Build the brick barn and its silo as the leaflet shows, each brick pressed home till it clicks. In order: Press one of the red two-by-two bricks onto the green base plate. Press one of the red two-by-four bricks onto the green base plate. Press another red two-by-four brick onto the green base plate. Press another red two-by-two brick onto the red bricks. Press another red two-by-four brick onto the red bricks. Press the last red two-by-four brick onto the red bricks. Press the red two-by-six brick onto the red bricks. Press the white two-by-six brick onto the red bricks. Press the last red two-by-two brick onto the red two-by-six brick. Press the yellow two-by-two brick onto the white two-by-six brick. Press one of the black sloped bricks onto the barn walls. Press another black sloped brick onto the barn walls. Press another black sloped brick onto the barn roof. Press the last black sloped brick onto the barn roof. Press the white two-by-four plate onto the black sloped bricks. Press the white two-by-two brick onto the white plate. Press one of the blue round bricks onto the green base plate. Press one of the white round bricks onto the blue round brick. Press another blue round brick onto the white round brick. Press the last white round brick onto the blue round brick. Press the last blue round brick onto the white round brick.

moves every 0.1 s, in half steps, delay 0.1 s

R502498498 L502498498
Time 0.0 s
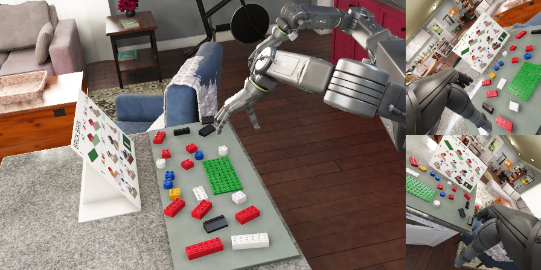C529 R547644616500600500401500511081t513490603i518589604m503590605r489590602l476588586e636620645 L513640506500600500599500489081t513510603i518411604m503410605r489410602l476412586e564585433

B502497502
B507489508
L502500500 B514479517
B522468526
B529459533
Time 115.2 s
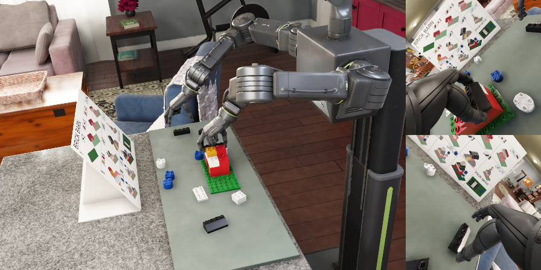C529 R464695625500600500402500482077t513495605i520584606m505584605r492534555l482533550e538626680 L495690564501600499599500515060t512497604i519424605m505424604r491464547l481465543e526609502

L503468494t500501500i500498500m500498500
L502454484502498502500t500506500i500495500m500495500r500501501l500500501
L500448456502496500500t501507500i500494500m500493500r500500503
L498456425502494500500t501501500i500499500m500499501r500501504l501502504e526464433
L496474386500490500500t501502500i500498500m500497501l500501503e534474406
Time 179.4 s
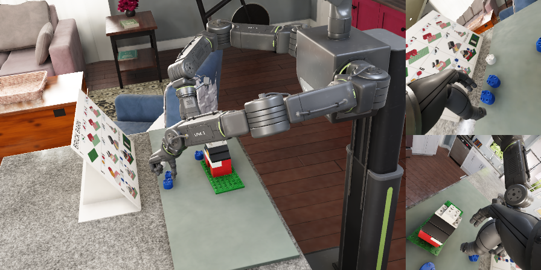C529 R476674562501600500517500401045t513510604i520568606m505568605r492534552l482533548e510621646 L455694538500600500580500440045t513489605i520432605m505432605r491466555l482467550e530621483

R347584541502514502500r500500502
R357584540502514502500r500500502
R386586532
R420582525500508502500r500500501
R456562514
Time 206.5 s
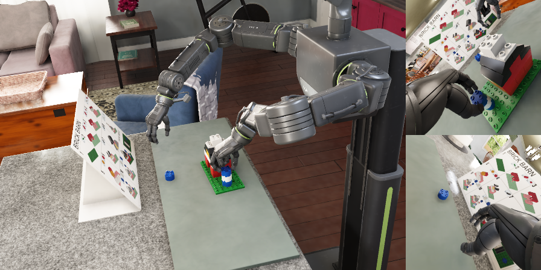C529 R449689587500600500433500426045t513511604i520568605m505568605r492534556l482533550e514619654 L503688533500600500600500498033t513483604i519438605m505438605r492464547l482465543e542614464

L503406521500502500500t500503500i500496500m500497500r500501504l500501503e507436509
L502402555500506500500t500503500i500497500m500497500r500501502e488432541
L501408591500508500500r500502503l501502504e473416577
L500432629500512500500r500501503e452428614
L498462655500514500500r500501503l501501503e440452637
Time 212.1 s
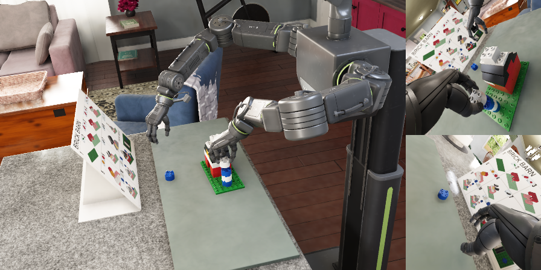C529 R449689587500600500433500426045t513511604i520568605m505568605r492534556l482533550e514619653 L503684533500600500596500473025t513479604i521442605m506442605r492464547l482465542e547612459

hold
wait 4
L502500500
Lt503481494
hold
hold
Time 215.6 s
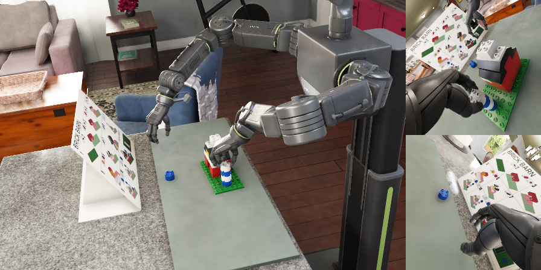C529 R449688587500600500433500426045t513511604i520568605m505568605r492534556l482533550e513619653 L503688533499600500597501476024t513479604i519442605m505442604r492464547l482465542e545614460

R506508471500504500500 L504500499t502477493i499512497m499510497
R512512441500508500500 L504498499t501492498i499504499m500504499
R519514412500512500500 L502498498t500501500i499499500m501500500
R527514383500514500500 L504496499t500501500i499499500m501499500
R533514365500516500500 L504492499t500501500i499498500m500498500
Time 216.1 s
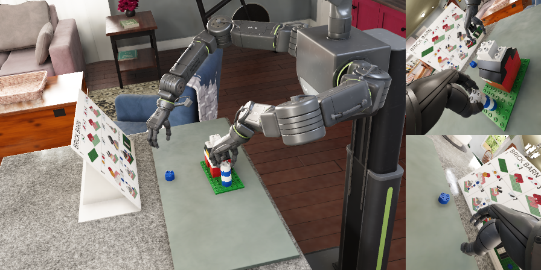C529 R450691578500600500429500429045t513511604i520568605m505568605r492534556l482533550e510618646 L503687533500600500597500476028t513481604i520441605m506441605r492464547l482465542e545614460

R533514363500516500500e466502394 L505476497t500501500i499498500m500498500
R530514371500516502500e472504395 L504460488t500506500i500494500m500495500r500501501l500501501
R524514398500514502500 L509454467500502500500t500508500i500492500m500493500r500500503l501502502
R518512428498510502500 L513458439500504500500t500503500i500497500m500497500r500502505l500502504e561470452
R512510457 L517466406500506500500t500503500i500497500m500497500r500501503l500501503e595478427
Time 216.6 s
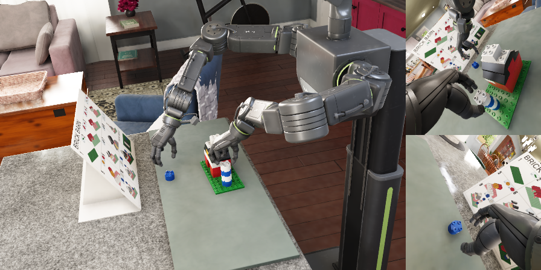C529 R455694554500600501423501437045t513511604i520568605m505568605r492534556l482533550e505618628 L504682530500600500597500476041t513487604i520433605m506434605r492464549l482466544e550610456

L521470380500508500500t500502500i500499500r500502503l500500505e623486416
L525470368500508500500i500499500r500501503e642508413
L524468370500508500500l501500503e642524425
L521472396r500500502e614526447
L515478425500504500500e581516469
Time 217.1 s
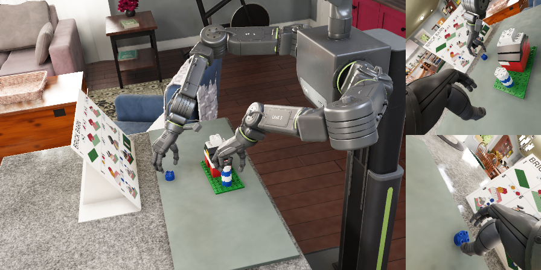C529 R456695549500600500422500438045t513511604i520568605m505568605r492534556l482533550e504619626 L508676507500600500596500471044t513489604i520432605m506432605r492467554l482467550e575611441

L508486459r500500501e545508484
R501498504 L503492480
hold
hold
hold
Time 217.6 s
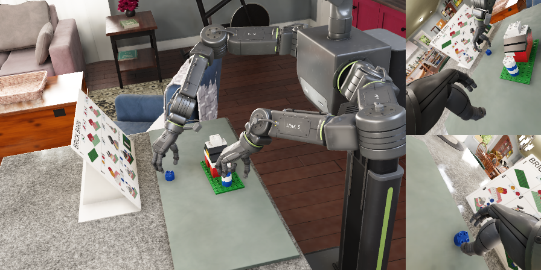C529 R456695550500600500422500438045t513511604i520568605m505568605r492534556l482533550e504619626 L509674500500600500595500470044t513489604i520432605m506432605r492467555l482467550e582612439

hold
hold
hold
R501500504
R501500506 L501500504
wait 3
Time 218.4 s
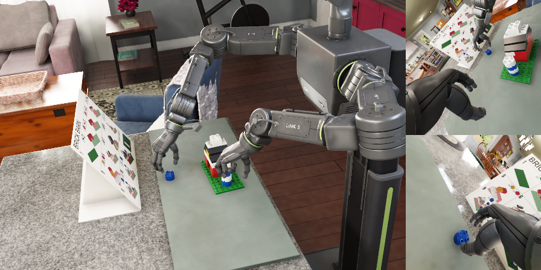C529 R456695550500600500422500438045t513511604i520568605m505568605r492534556l482533550e504619626 L509674500500600500595500470044t513489604i520432605m506432605r492467555l482467550e581612439

hold
R501516504
R501534504
R501546504 L502498502
R503546505t500503500i500497500m500497500
R501532504t500509500i500492500m500492500
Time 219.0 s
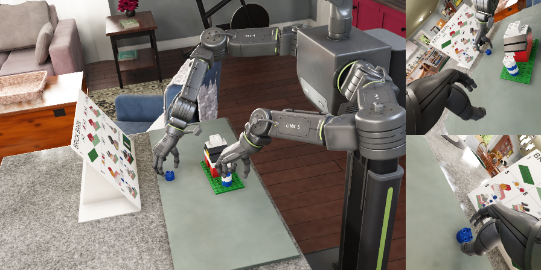C529 R456701550500600500422500438044t513511604i520567605m505567605r492534556l482533550e504623626 L509674500500600500595500470044t513489604i520432605m506432605r492467555l482467550e581612439

R504518503t500503500i500496500m500496500
Rt501512499i499495499m500495499r500500499l500500499
Rt500500501i500498500m500498500r499500500l501500500
Rt500503500i500496500m500496500r499500500
Rt499497500i500501500m500496500l500500501
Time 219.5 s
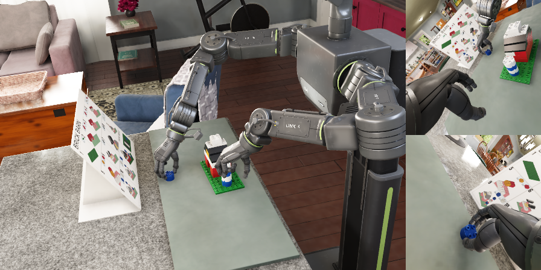C529 R456703550500600500422500438029t513518605i520560605m505560605r491534555l482533550e504625625 L509674500500600500595500470044t513489604i520432605m506432605r492467555l482467550e581612439

Rt500506499i500498500m500498500r501500500
Rt502523494i499490498m500492497r501500498l500500498
Rt504536485i498483495m500485494
R502496502m499484493r500500497
R504474503t502526491i498485496m499486495l501500498
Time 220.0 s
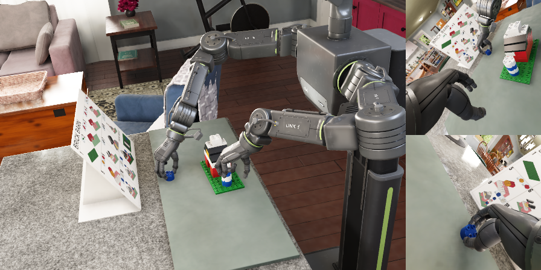C529 R456703550500600500422500438024t513522604i520559605m505559605r492534554l482533548e504625625 L509674500500600500595500470044t513489604i520432605m506432605r492467555l482467550e581612439

R506450501t502522492i499486496m500487495r500500498
R521428495500496500500t501520494i499488497m501488496r500500498l501500498e503454510
R542418488500492500500t501517495i499490498m501491497r500500498l500500498e505442511
R572416478500484500500t500515496i498492498m500492497r500500498
R597416469500478498500t501514496r500500498l500500498
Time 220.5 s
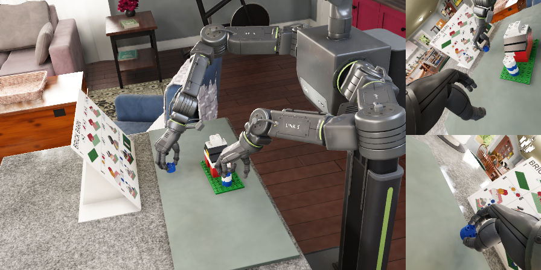C529 R461691549499600500424499435025t513521604i520559605m505559605r492533550l482533545e505616628 L509674500500600500595500470044t513489604i520432605m506432605r492467555l482467550e581612439

R619416460500474498500r500501498
R631418456500472498500t501516495i499492498l500501499
R638428453500470500500t502520494i499491498m500491497l500501499e509448493
R640444455502468500500t502523492i499489497m500489496r499501499
R633470456500470498500t502524492i499488497l500501499
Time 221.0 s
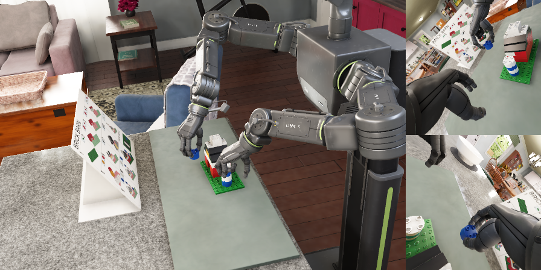C529 R484676540499600500437499422025t513521604i520558605m505558605r492535548l482534543e507606629 L509674500500600500595500470044t513489604i520432605m506432605r492467555l482467550e581612439

R621496460500472498500m500488496
R595512469500478498500r500501499
R568522479
R542524490500492498500t502521493i498490497m499490496
R523522497t501514497i498494499m499493498
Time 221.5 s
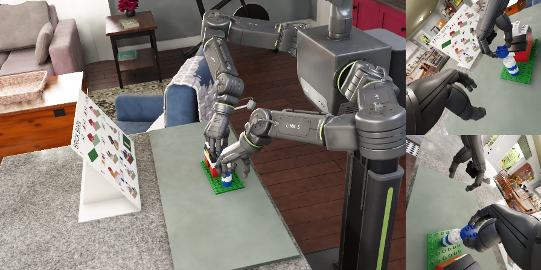C529 R502678534500600500448500415025t513521604i520558605m505558605r491536547l482535543e506607624 L509674500500600500595500470044t513489604i520432605m506432605r492467555l482467550e581612439

R510516499t501513497m500494498
hold
R502506502t501512497e501498496
hold
hold
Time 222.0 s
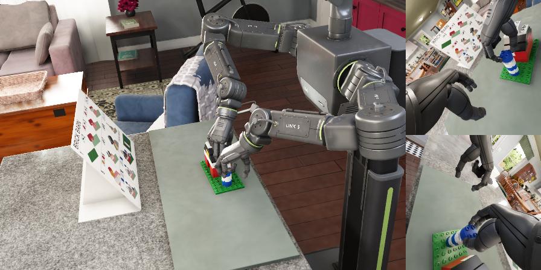C529 R503680533500600500449500414026t513521604i520559606m505559605r492536547l482535543e506608623 L509674500500600500595500470044t513489604i520432605m506432605r492467555l482467550e581613439

Rt501513497
Rt501514497m500493498
Ri499493498
R502500502
R502502502496500499500
R501506504494502497500
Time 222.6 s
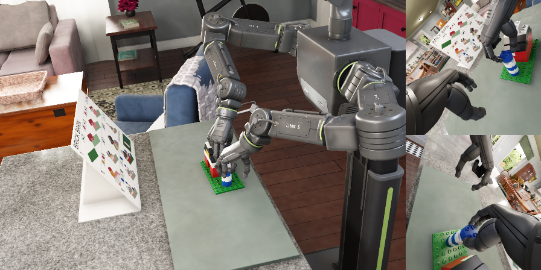C529 R503680533500600500449500414025t513520605i520559605m505559605r492536547l482535543e506608623 L509674500500600500595500470044t513489604i520432605m506432605r492467555l482467550e581613439

R501508504494504497500
hold
R504504503498496500500
R504500501498490502500
R504500503500498500500
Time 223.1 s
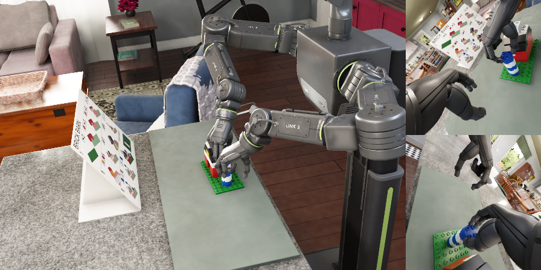C529 R503681534502600498448499414025t513520605i519558605m505559605r492536547l482535543e505610624 L509674500500600500595500470044t513489604i520432605m506432605r492467555l482467550e581613439

R501500506500510500500
R499500504500504500500
R498500502500492500500
R500500500500498500500
R502500498500508500500
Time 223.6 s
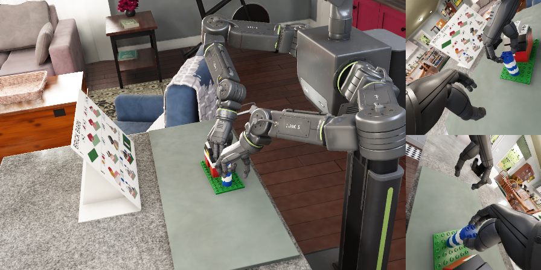C529 R503681534502600498448499414025t513520605i520558605m505559605r492536547l482535543e505610625 L509674500500600500595500470044t513489604i520432605m506432605r492467555l482467550e581613439

R502502500500506500500
R504504503500496500500t502518495i499492498m499492497
R503510505t504525492i499488497m499488496
R501514504500498500500t504529489i499486496m500486495
R501518504t504532486i498484495m500485494
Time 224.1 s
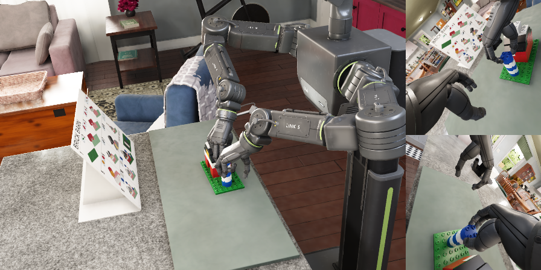C529 R503682533502600498449499414024t513521604i520558605m504558605r492536547l482535543e505611624 L509674500500600500595500470044t513489604i520432605m506432605r492467555l482467550e581613439

R501520504t504534484i498482494m500483493
R502516502t504533485
hold
Rt504531487i497484495m500484494
Rt503530488i497485496m500486495
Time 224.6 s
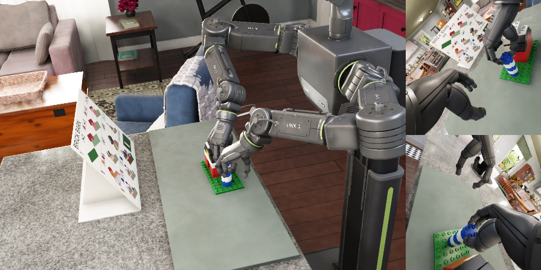C529 R503683534501600497448498414024t513522604i520558605m505558604r492536547l482535543e505612624 L509674500500600500595500470044t513489604i520432605m506432605r492467555l482467550e581613439

Rt503529488i497486496
hold
Rt502528489i497486496m499487495
R502508502
R502500502t502521493i498490497m500490497e500492498
R501498504t501507498i500496499m501496499
R501498504t501499500i501500500m501500500
R502496502t500499500i500501500m500501500
R503492505t500499500i500502500m500502500
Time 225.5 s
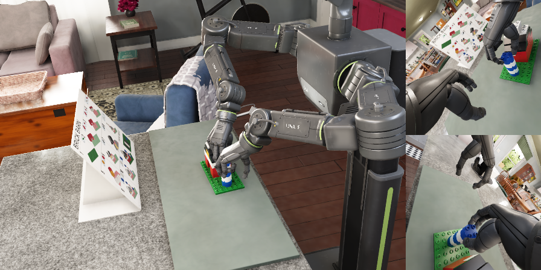C529 R503682534502600498448499414028t513519604i521560605m505560605r492536547l482535543e505611624 L508674500500600500595500470044t513489604i520432605m506432605r492467555l482467550e581612439

R503474507t500499500i500502500m500502500
R500454514500502500500t500494500i500505500m500505500r500499501l500500501
R495438536500506502500t500492500i499507500m500507500r500498503l501498502
R489432565502510502500t499496500i499503500m500503500r500499505l500498504e524452560
R482442598504516503500t499496500i499503500m500503500l500499503e534452592
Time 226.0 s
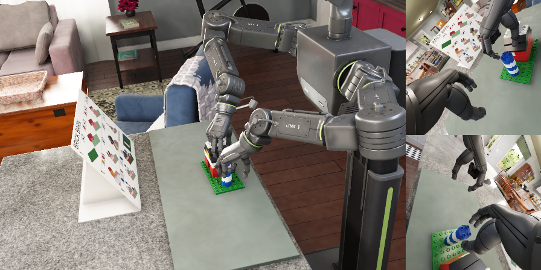C529 R502674538501600498446499416041t513513604i520566605m505567605r492534550l482533545e507605629 L509674500500600500595500470044t513489604i520432605m506432605r492467555l482467550e581612439

R476456626506520503500i500501500r500500502
R472474643504524501500r500500502l501500501
R469486651502526500500l500500501
R468500655502526500500r500500502l500500501e568516635
R470508655502526500500r500500502l500500501e577524630
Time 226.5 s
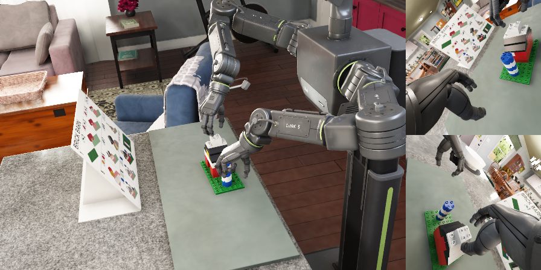C529 R496669564500600499434499425044t512511604i520567605m505568605r492534553l482533548e517603654 L509674500500600500595500470044t513489604i520432605m506432605r492467555l482467550e581612439

R471516647502524500500l501500501e580534620
R475520636502522500500l501500501e578540604
R481524608502518500500r500500501l500500501e565544582
R487524579502514500500l500500502e547542555
R494518546e526532530
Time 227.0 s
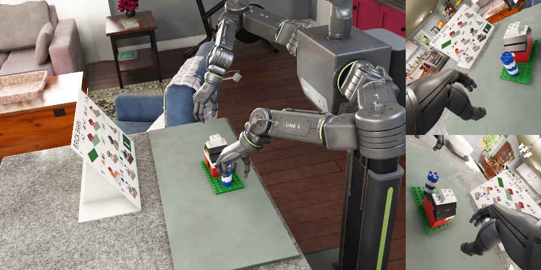C529 R491672587499600500425499434044t512511604i520567605m505568605r492534555l482533549e529608671 L509674500500600500595500470044t513489604i520432605m506432605r492467555l482467550e581612439

R497510522
hold
hold
hold
hold
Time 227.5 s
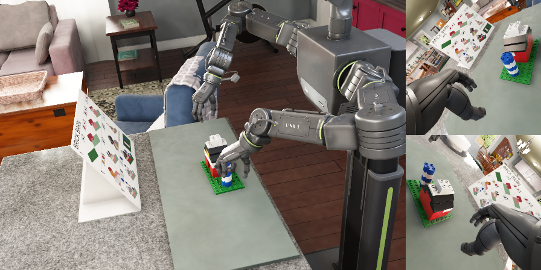C529 R491674591500600500423500436044t512511604i520567605m505568605r492534556l482533550e533612675 L508674500500600500595500470044t513489604i520432605m506432605r492467555l482467550e581612439

hold
hold
hold
hold
hold
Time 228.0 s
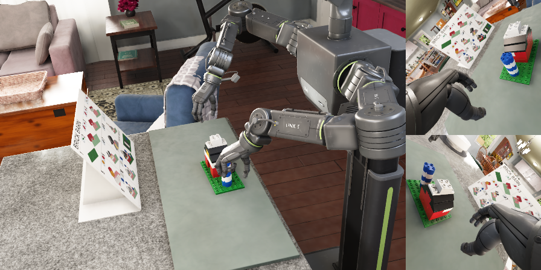C529 R491674591500600500423500436044t512511604i520567605m505568605r492534556l482533550e532612675 L509674500500600500595500470044t513489604i520432605m506432605r492467555l482467550e581612439

hold
hold
hold
hold
hold
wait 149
done
